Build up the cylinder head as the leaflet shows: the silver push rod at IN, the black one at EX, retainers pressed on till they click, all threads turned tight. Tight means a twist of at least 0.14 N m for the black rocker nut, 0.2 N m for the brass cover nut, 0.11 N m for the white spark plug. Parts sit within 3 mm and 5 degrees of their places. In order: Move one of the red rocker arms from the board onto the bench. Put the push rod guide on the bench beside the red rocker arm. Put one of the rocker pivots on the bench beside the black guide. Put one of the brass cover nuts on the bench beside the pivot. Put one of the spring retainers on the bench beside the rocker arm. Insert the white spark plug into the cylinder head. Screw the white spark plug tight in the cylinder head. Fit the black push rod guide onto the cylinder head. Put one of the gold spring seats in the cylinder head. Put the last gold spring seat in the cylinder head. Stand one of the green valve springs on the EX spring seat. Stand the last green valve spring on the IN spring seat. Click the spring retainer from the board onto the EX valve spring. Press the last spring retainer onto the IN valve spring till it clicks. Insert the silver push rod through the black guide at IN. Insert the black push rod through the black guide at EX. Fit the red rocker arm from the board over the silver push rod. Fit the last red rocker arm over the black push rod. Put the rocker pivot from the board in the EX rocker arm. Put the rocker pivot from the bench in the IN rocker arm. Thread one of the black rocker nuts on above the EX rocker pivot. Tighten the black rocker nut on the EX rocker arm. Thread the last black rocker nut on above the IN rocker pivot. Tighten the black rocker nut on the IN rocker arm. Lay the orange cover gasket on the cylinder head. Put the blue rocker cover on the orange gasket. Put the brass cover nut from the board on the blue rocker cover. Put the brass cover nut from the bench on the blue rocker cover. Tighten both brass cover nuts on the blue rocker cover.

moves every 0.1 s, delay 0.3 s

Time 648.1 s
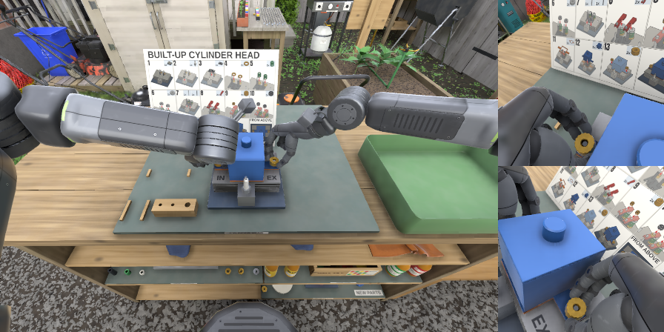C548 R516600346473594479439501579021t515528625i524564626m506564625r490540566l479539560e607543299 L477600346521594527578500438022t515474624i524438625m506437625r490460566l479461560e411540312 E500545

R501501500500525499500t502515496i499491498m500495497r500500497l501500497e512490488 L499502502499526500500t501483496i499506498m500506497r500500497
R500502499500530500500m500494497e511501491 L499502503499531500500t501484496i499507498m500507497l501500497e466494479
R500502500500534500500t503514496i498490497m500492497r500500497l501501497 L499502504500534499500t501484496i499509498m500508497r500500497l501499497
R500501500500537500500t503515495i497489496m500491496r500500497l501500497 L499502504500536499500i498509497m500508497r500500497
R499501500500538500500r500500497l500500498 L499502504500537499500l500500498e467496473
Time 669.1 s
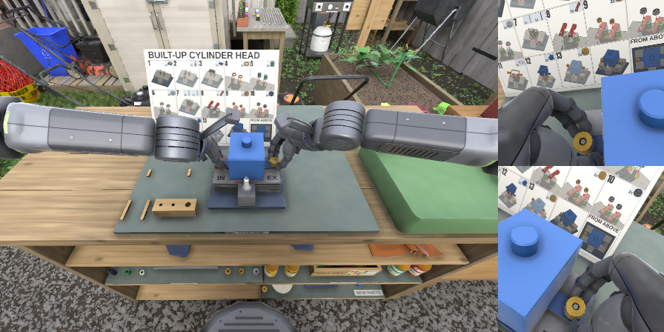C548 R517601346468594492478501598025t510527623i525566625m507568626r491540560l479540555e608551299 L478601346531594514544499410026t520474625i525433625m506433624r490460560l478461554e397541304 E500545

Rt503505500i499496500 Lm501501502
R499502502500498500500t502500500i499495500m500494499 Li499505500m501502502l500500504
R499501502500502500500i500499500r500500501 L498501502500501500500t499496499i499502499m500501500
R500501502500510499500t502511497i499494498m500494497r500500499l501500499 L498502502500509500500t501485495i499507497m500506497r500499498l500500498
R501502501500522499500t503523493i498490497m500490496r500500497l501500497 L498502502500522500500t502475491i498511496m499510495r500500497
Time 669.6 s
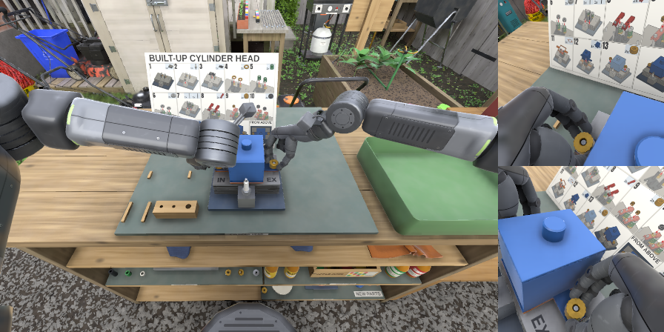C547 R516602347473594479439500579021t514528625i524564626m506564626r490540566l478539560e608552300 L478602346521594527578500437020t516471625i524436626m506434625r490460566l479461560e412541312 E500545

R500501499500532499500t504530489i497485495m499487494e511493490 L498501503499532499500t502472489i498512496m499510495l501500497e463492481
R500501499500537500500r500500497l501500497 L497501504499538499500t500473489i498512496m499510496r500500497
R500501500500541500500t507526490m499486493r500500497 L498501504500541499500t498474490i498512496r500500497l501499497e456496471
R500501501500546500500t509524491i497485494m499484493l501501498 L498500504500545500500t495474490e458496468
R500501501500548500500t511524491r500500497l500500498 L499501504500547500500t492474489m501506498r500500497l500500498e467491470
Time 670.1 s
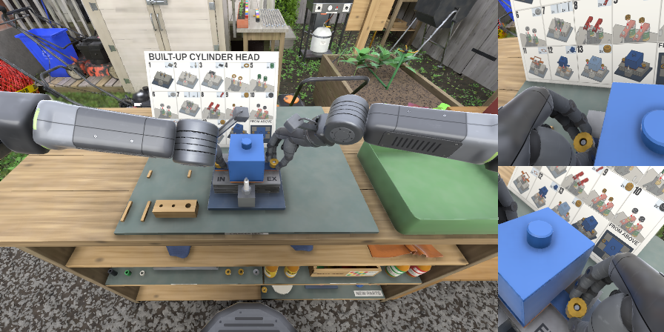C548 R516601346468594489470501595017t511531623i524563626m506564625r490540563l479539557e609549298 L478601346529594517553500415016t521469624i523438625m505437623r491460563l479461557e404540308 E500545

R500501501501544500500 L500501504500544499500i499513496m501505499l500500498e477488476
R501501501500538500500t514525491m500483492r500501497l500500498 L501500504500538499500t490474489i499515495r499499497l500500498e483492482
R501501500500527500500 L502500504500526499500e487496487
Rt517525491i498487495m499482491r500501498l500501498 L502499504500513499500t487475489m502503500l500499498e489496489
R498501502t518526491i497485495m499490496r500501499 Le491494490
